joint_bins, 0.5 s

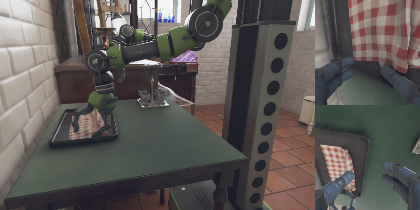R joints 5 -4 105 29 -59 161, 518 -171 153, 7 28 -96, -96 -22 -14, 45, tips 0 -32 145, 12 31 146, -12 31 147. L joints -13 22 56 -3 -87 14, 629 130 37, 53 8 -84, -85 5 -53, 45, tips 0 31 145, 12 -31 147, -12 -31 146. Torso joints 724. Base. Camera 567 803 320, -25 -92 -29, -96 26 0

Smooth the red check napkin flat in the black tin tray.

128 128 128 128 128 128 92 128 128 128 128 128 128 128 128 128 131 146 99 128 139 126 93 128 128 128 128 128 128 128 128 128 128 128 128 128
